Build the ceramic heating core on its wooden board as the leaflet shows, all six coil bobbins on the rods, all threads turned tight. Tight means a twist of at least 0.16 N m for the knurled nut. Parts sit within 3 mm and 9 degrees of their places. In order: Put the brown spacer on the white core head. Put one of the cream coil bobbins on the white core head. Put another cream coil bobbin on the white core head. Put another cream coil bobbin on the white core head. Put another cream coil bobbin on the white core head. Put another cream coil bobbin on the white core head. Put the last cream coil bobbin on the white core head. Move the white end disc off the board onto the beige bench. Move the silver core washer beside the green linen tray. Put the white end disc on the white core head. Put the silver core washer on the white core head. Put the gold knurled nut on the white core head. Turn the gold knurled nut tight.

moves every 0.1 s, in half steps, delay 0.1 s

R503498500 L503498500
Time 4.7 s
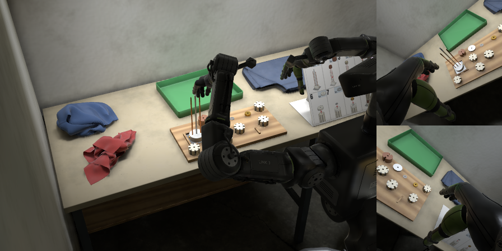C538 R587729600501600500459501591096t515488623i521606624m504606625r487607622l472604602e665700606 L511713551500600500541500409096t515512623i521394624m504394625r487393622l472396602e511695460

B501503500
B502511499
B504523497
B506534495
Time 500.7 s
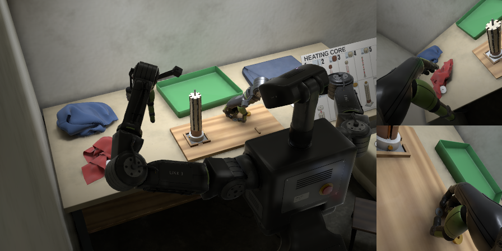C538 R537791627500600500417500555012t517528606i517566608m507543574r490540566l479539559e631732596 L456713544500600500537500407096t515512623i521394624m504394625r487393622l472396602e451695452

Rt500501500i500495500
Rt500497500i501495500
Rt500496500i501495500
Ri501495500
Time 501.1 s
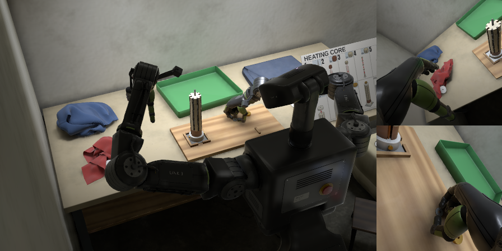C538 R537791627500600500417500555010t517527606i518560608m507543574r490540566l479539559e631732596 L456713544500600500537500407096t515512623i521394624m504394625r487393622l472396602e451695452

Ri500495500
Ri500495500
Ri500495500
Ri500497500
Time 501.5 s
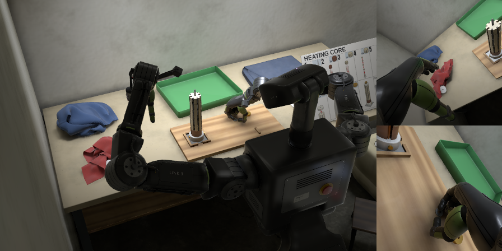C538 R537791627500600500417500555009t517525606i519555608m507543574r490540566l479539559e631732596 L456713544500600500537500407096t515512623i521394624m504394625r487393622l472396602e451695452

Rt500503499i500498498m500500499r500500499
Rt500505500i500498499m499500500r500500501
Ri500498500
Rt500504501m500500501r500500501
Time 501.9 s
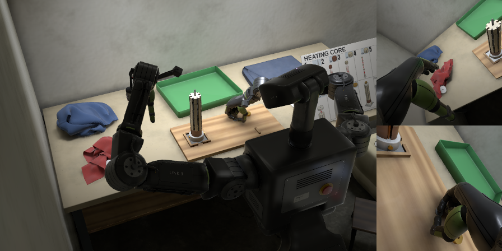C538 R537791627500600500417500555003t517529606i519552607m506543574r490540566l479539559e631732596 L456713544500600500537500407096t515512623i521394624m504394625r487393622l472396602e451695452

Rt500505500
Rt500505500
Rt500505500
Rt500505500
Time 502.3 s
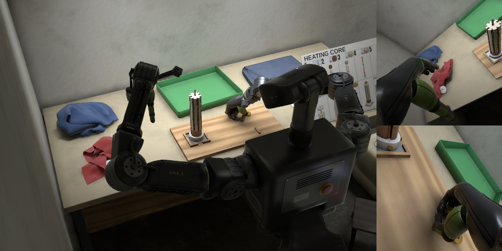C538 R537791627500600500417500555000t517534607i519551608m507543574r490540566l479539559e631732596 L456713544500600500537500407096t515512623i521394624m504394625r487393622l472396602e451695452

Rt500505500
Rt500505500
Rt500505500
Rt500501499i500498499
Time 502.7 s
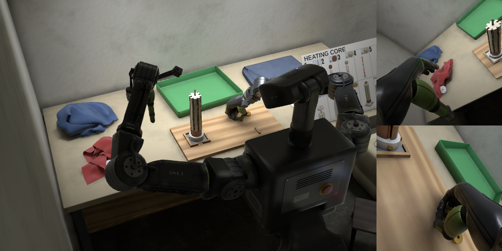C538 R537791627500600500417500555000t517539607i519552608m507543574r490540566l479539559e631732596 L456713544500600500537500407096t515512623i521394624m504394625r487393622l472396602e451695452

Rt501502498i501497498m500500498r500500498l500500499
R503492500t501500498i501498498
R504478498t500494500i499507500m500500499r500500499
R504466498t500488500i498516500m500500501r500500501l501500501
R503462500t499486501i497517500
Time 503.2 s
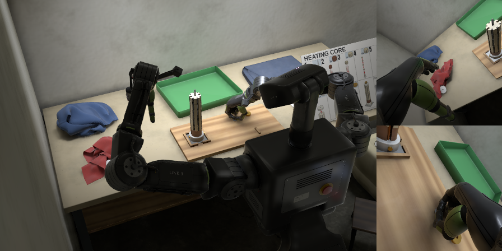C538 R537789627500600500417500555000t518538606i520552607m507543573r490540565l478539558e632731596 L456713544500600500537500407096t515512623i521394624m504394625r487393622l472396602e451695452

R501462498t500489501i498513500
R501466498i499506500
R501474498t500498499
R503486500t500499499
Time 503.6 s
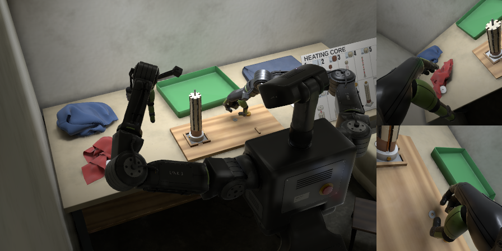C538 R537781627500600500417500555018t517524607i517570608m507543574r490540566l479539559e632727596 L456713544500600500537500407096t515512623i521394624m504394625r487393622l472396602e451695452

hold
hold
hold
R503516500
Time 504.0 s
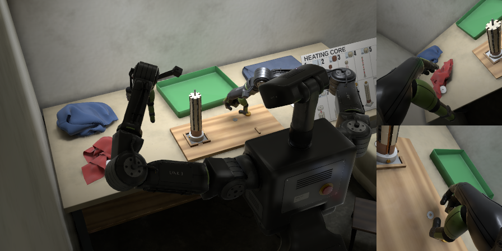C538 R537780627500600500417500555018t517524606i517570608m507543574r490540566l479539559e632727596 L456713544500600500537500407096t515512623i521394624m504394625r487393622l472396602e451695452

R503532500
R503540500
R501538498e497512500
R502530497
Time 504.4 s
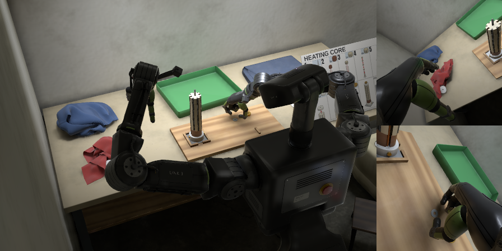C538 R538789627500600500417500555018t517524606i517570608m507543574r490540566l479539559e632731596 L456713544500600500537500407096t515512623i521394624m504394625r487393622l472396602e451695452

R503516500
R503508500
hold
hold
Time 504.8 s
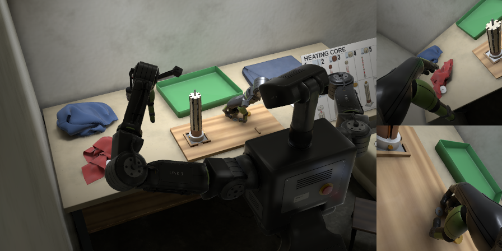C538 R538791627500600500417500555018t517524606i517570608m507543574r490540566l479539559e631732596 L456713544500600500537500407096t515512623i521394624m504394625r487393622l472396602e451695452

hold
Rt500505500i500495500
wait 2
Ri500495500
Rt500501500i500495500
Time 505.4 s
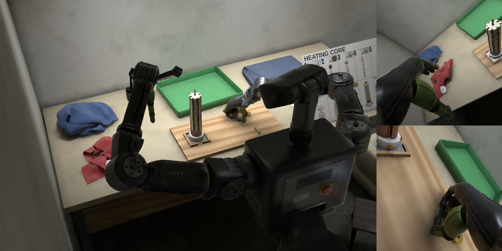C538 R537791627500600500417500555012t517528606i517566608m507543574r490540566l479539559e631732596 L456713544500600500537500407096t515512623i521394624m504394625r487393622l472396602e451695452

Rt500497500i501495500
Rt500496500i501495500
Rt500501500i500499500
Rt500505499i500498498m500500498r500500498l500500499
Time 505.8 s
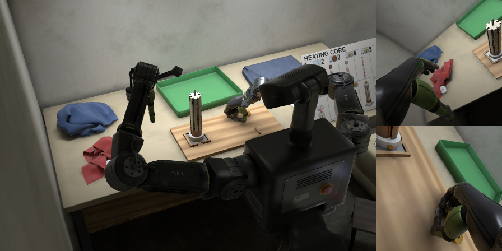C538 R537791627500600500417500555011t517526606i518560608m507543574r490540566l479539559e631732596 L456713544500600500537500407096t515512623i521394624m504394625r487393622l472396602e451695452

Ri500498498m500500497r500500497l500500497
Rt501504499i501497499m500500497
Rt500503501i500497502m499500502r500500501l500500501
Rt500504501i500497502
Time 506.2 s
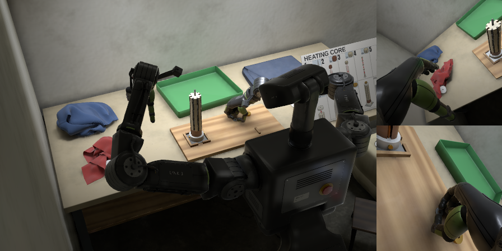C538 R538791627500600500417500555004t517532605i519558606m507543571r490540564l479539557e631732596 L456713544500600500537500407096t515512623i521394624m504394625r487393622l472396602e451695452

Rt500504501i500496501m500500503
Rt500504500i501495500r500500501
Rt500503500
Rt500503500
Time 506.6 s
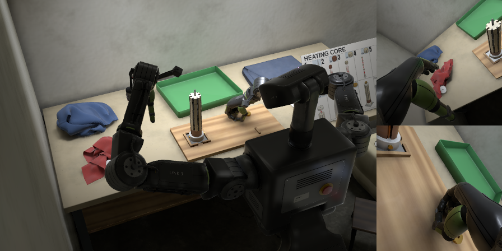C538 R537791627500600500417500555000t518536607i519553608m506543574r490540566l479539559e631732596 L456713544500600500537500407096t515512623i521394624m504394625r487393622l472396602e451695452

Rt500503500
Rt500504500
Rt500505500
Rt500501499i500498499
Rt500502498i500497498m500500498r500500498l500500499
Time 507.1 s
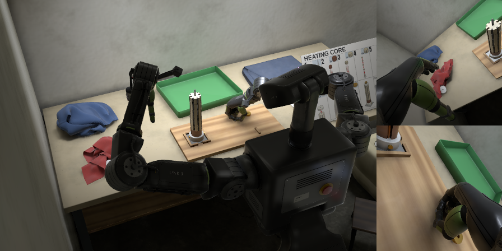C538 R538791627500600500417500555000t517540607i520552608m507543574r490540566l479539559e631732596 L456713544500600500537500407096t515512623i521394624m504394625r487393622l472396602e451695452

Rt501503497i501495497m500500497r500500497l501500497
R503490500t500502498i500498498r500500498l501500498
R503478500t500495500i499507500m499500500l501500500
R503468500t500488501i498516500m500500502r500500502l500500502
R501462498t500487501i498517501
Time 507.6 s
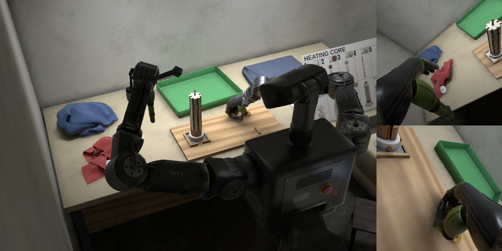C538 R538790627500600500417500555000t517539606i519552607m506543572r490540564l479539557e632731596 L456713544500600500537500407096t515512623i521394624m504394625r487393622l472396602e451695452

R501462498t500488501i498513500m500500502r500500502l500500502
R501464498t500493501i499506500
R504472498t500497500
hold
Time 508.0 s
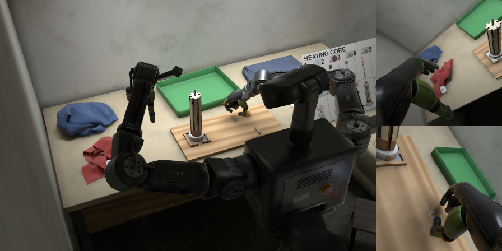C538 R537782627500600500417500555017t517525607i517569607m506543574r490540566l479539560e632728596 L456713544500600500537500407096t515512623i521394624m504394625r487393622l472396602e451695452

hold
hold
R501516498
R501532498
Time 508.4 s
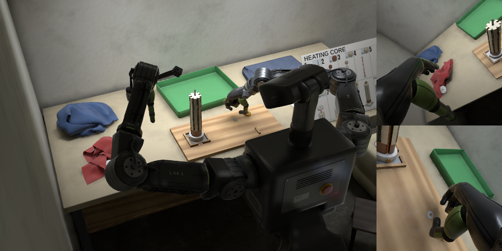C538 R538781627500600500417500555018t517524607i517570607m506543574r490540566l479539560e632728596 L456713544500600500537500407096t515512623i521394624m504394625r487393622l472396602e451695452

R501540498
R500536500
R501528498e497508500
R501516498
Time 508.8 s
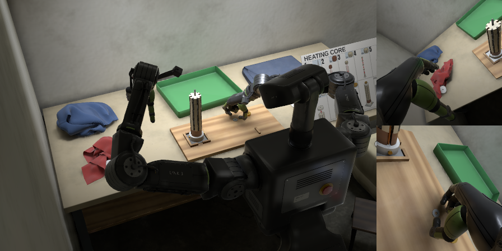C538 R537789627500600500417500555018t517524607i517570607m506543574r490540566l479539560e631731596 L456713544500600500537500407096t515512623i521394624m504394625r487393622l472396602e451695452

R503506500
hold
hold
hold
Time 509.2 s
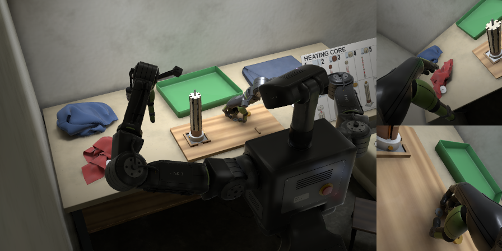C538 R537791627500600500417500555018t517524607i517570607m506543574r490540566l479539560e631732596 L456713544500600500537500407096t515512623i521394624m504394625r487393622l472396602e451695452

Rt500505499i500495500
hold
hold
Rt500502500i500495500
Ri500495500
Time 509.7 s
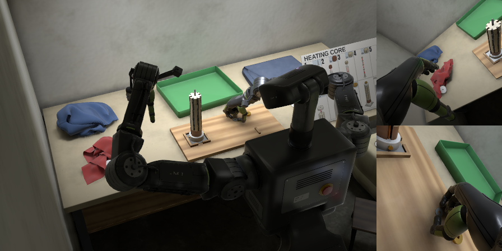C538 R537791627500600500417500555010t517529606i517565608m506543574r490540566l479539560e631732596 L456713544500600500537500407096t515512623i521394624m504394625r487393622l472396602e451695452

Rt500501500
Rt500503500i500495500
Rt500504500i500495500
Rt500504500i500495500
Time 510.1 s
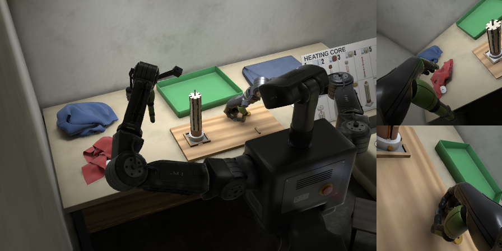C538 R537791627500600500417500555006t517531606i518560608m506543574r490540566l479539560e631732596 L456713544500600500537500407096t515512623i521394624m504394625r487393622l472396602e451695452

Rt500503500i500495500
Rt500503500i501495500
Rt500503500i501495500
Rt500501500
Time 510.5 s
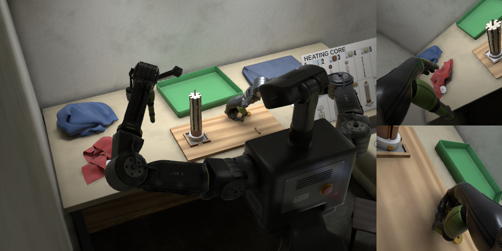C538 R537791627500600500417500555000t517535606i519554608m506543574r490540566l479539560e631732596 L456713544500600500537500407096t515512623i521394624m504394625r487393622l472396602e451695452

Rt500501499i500497498m500500499r500500499l500500499
Rt500503500i500499499m500501500r499500500l501500500
Rt500504500i500499500r499500500l501500500
Rt500504501m500500501r500500501l500500501
Rt500505500
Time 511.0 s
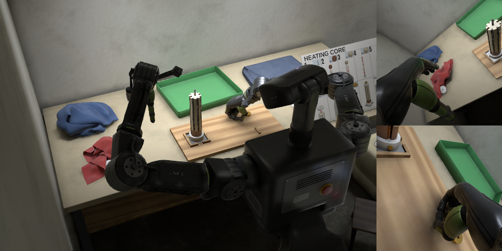C538 R537791627500600500417500555000t517538606i519552608m506544574r490540566l479539559e631732596 L456713544500600500537500407096t515512623i521394624m504394625r487393622l472396602e451695452

Rt500501499i500498499
R501496498t501502498i501497498m500500499r500500499l500500499
R501486498t501497500i500502499
R503472500t500490500i498512500
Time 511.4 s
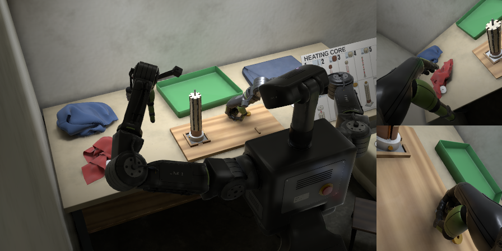C538 R537790627500600500417500555000t518539606i520551608m506543574r490540566l478539559e631731596 L456713544500600500537500407096t515512623i521394624m504394625r487393622l472396602e451695452

R504464498t499486500i498517500m500500501
R504462498t499487501i498516500m500500501l501500500
R501464498t500492502r500500501
R501468498t500496500
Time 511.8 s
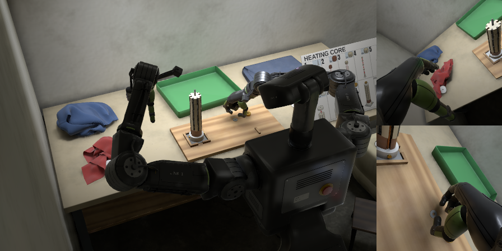C538 R537784627500600500417500555015t517526607i517568608m506543575r490540566l479539559e632729596 L456713543500600500537500407096t515512623i521394624m504394625r487393622l472396602e451695452

R501480498
hold
hold
hold
R503514500
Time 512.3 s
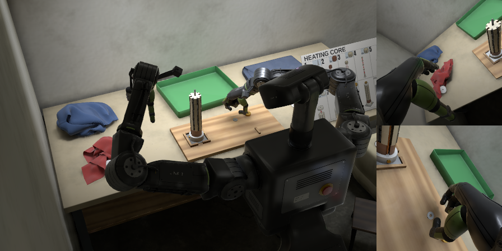C538 R537780627500600500417500555019t517523607i517570608m506543575r490540566l479539559e632727596 L456713544500600500537500407096t515512623i521394624m504394625r487393622l472396602e451695452

R503532500
R503540500
R503538500e497512500
R504530498
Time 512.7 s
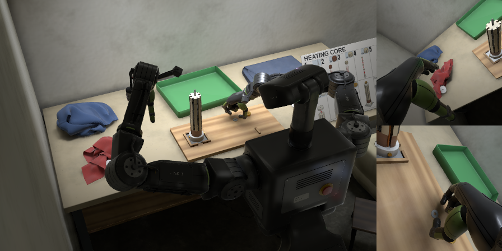C538 R537788627500600500417500555019t517523607i517570608m506543575r490540566l479539559e631730596 L456713544500600500537500407096t515512623i521394624m504394625r487393622l472396602e451695452

R503518500
hold
R501500498
hold
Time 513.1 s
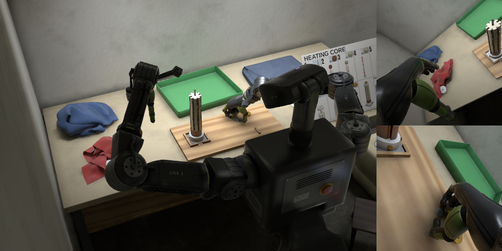C538 R537791627500600500417500555019t517523607i517570608m506543575r490540566l479539559e631731596 L456713543500600500537500407096t515512623i521394624m504394625r487393622l472396602e451695452

hold
Rt500505500i500495500
hold
Ri500495500
Ri501495500
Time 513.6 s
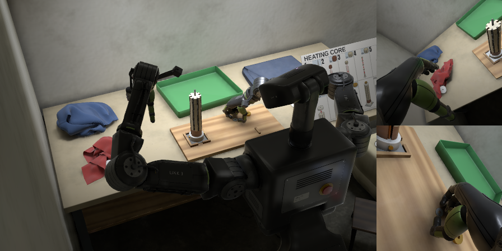C538 R537791627500600500417500555012t517528607i517566608m506543575r490540566l479539559e631731596 L456713544500600500537500407096t515512623i521394624m504394625r487393622l472396602e451695452

Ri501495500
Rt501502500i501495500
Rt500503500i500495500
Rt500504500i500495500
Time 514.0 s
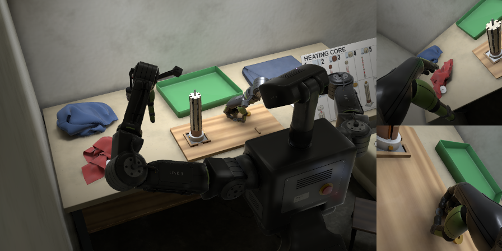C538 R537791627500600500417500555007t517530607i518560608m506543575r490540566l479539559e631731596 L456713544500600500537500407096t515512623i521394624m504394625r487393622l472396602e451695452

Rt500504500i500495500
Rt500504500i500495500
Rt500503500i500495500
Rt500503500i501495500
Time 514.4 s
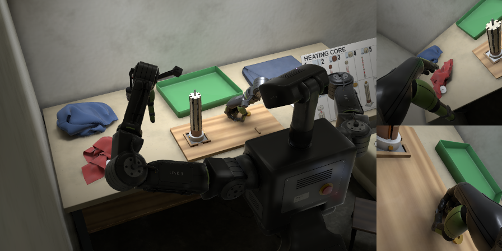C538 R537791627500600500417500555000t517534607i519555608m506543575r490540566l479539559e631731596 L456713544500600500537500407096t515512623i521394624m504394625r487393622l472396602e451695452

Rt500503499
Rt500504499
Rt500504500
Rt500504500
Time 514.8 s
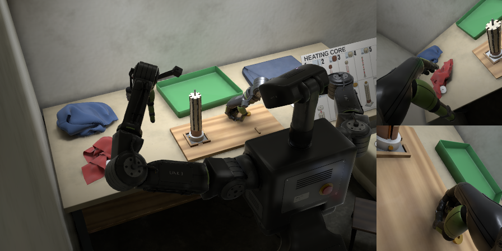C538 R537791627500600500417500555000t517538606i519551608m506543575r490540566l479539559e631731596 L456713544500600500537500407096t515512623i521394624m504394625r487393622l472396602e451695452

Rt500504500
Rt500501499i500498499
Rt500502499i500497498m500500498r500501498l500500499
R503496500r500500498l500500498
R503486500t501498499i500502499l500500499
R503472500t500490500i498512500m500500501r500500501
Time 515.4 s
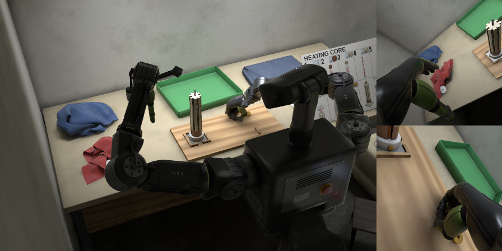C538 R537790627500600500417500555000t517539606i519551608m506543573r490540565l479539558e631731596 L456713544500600500537500407096t515512623i521394624m504394625r487393622l472396602e451695452

R504464498t500486501i498516500l500500502
R504460498t500489500i498516500
R501462498t500492501
R501468498t500496500
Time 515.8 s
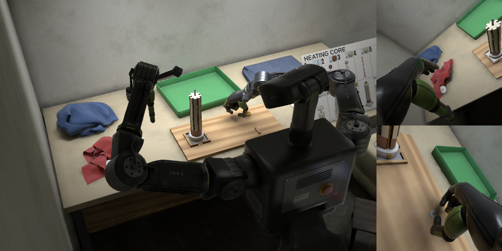C538 R538783627500600500417500555014t517527607i517568608m506543574r490540566l479539560e632729596 L456713543500600500537500407096t515512623i521394624m504394625r487393622l472396602e451695452

R501480498
hold
hold
R503516500
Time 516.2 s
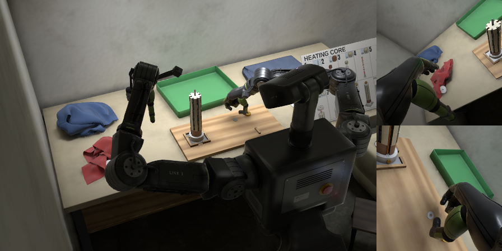C538 R537780627500600500417500555018t517524607i517570608m506543574r490540566l479539560e632727596 L456713544500600500537500407096t515512623i521394624m504394625r487393622l472396602e451695452

R503534500
R503542500
R503536500
R503528500e497508500
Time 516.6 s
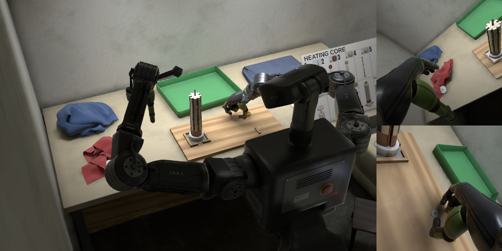C538 R537787627500600500417500555018t517524607i517570608m506543574r490540566l479539560e632730596 L456713544500600500537500407096t515512623i521394624m504394625r487393622l472396602e451695452

R503518500
R503508500
hold
hold
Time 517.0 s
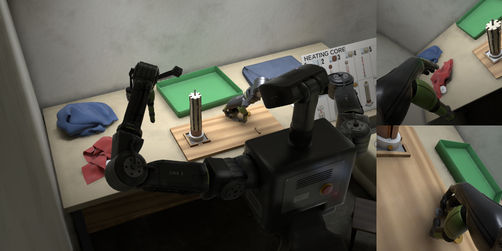C538 R538791627500600500417500555018t517524607i517570608m506543574r490540566l479539560e631732596 L456713544500600500537500407096t515512623i521394624m504394625r487393622l472396602e451695452

Rt500505499i500495500
hold
Rt500505500
Ri500495500
Ri500495500
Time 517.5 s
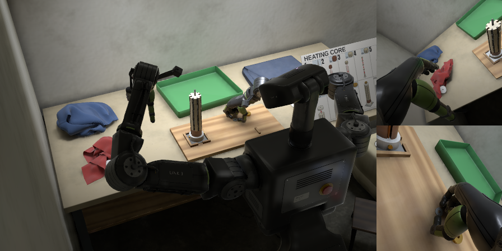C538 R538791627500600500417500555011t517529606i517565608m506543574r490540566l479539560e631732596 L456713544500600500537500407096t515512623i521394624m504394625r487393622l472396602e451695452

Rt500501500
Rt500502500i500495500
Rt500503500i500495500
Rt500504500i500495500
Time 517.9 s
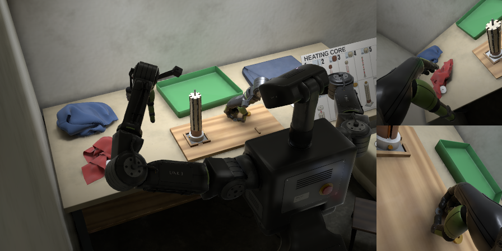C538 R538791627500600500417500555005t517531607i518559608m506543574r490540566l479539560e631732596 L456713544500600500537500407096t515512623i521394624m504394625r487393622l472396602e451695452

Rt501504500i501495500
Ri501495500
Rt500503500i501495500
Rt499503500
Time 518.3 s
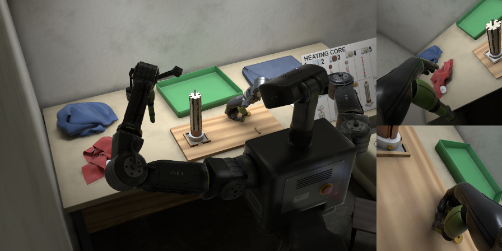C538 R538791627500600500417500555000t518535607i519553608m506543574r490540566l479539560e631732596 L456713544500600500537500407096t515512623i521394624m504394625r487393622l472396602e451695452

Rt500503500
Rt500504499
Rt500505499
Rt500505500
Rt500500499i500498499
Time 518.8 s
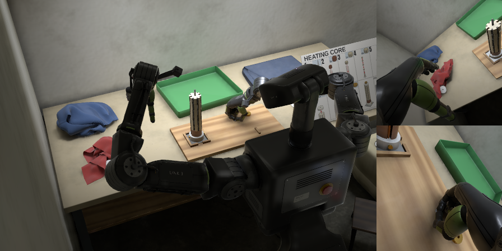C538 R538791627500600500417500555000t517539607i519552608m506543574r490540566l479539560e631732596 L456713544500600500537500407096t515512623i521394624m504394625r487393622l472396602e451695452

Rt500502498i500497498m500500498r500500498l500500498
R501496498
R501486498t501498500i500502500
R502472497t500490501i498512501m500500501r500500501l501500501
R504464498t500486501i498516500m500500502
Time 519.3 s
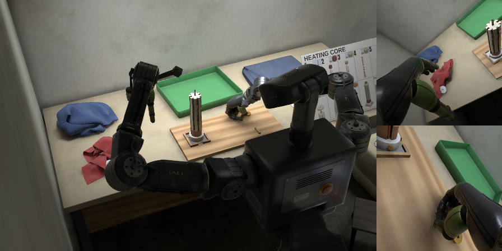C538 R537790627500600500417500555000t517539606i519551608m507543572r490540564l478539558e631731596 L456713544500600500537500407096t515512623i521394624m504394625r487393622l472396602e451695452

R503460500t500488500i498516500r500500502
R503464500t500492500l500500501
R503468500
R501480498
